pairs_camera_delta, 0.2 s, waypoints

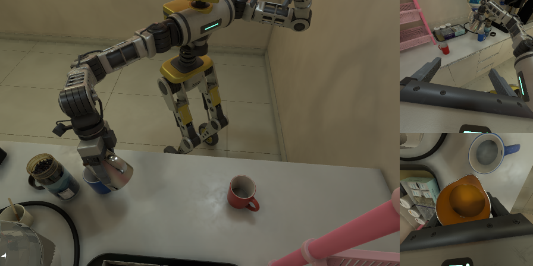R -252 96 635, 10 80 59, -12 -58 80, 79. L 233 -441 783, -52 84 -12, -74 -38 55, 110. Camera 749, 2 -60 -80

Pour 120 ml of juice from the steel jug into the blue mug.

R: position x=-9 y=-1 z=-1 rotation rx=-1.6 ry=+5.9 rz=-1.0 grip=-10 | L: position x=+0 y=+0 z=+0
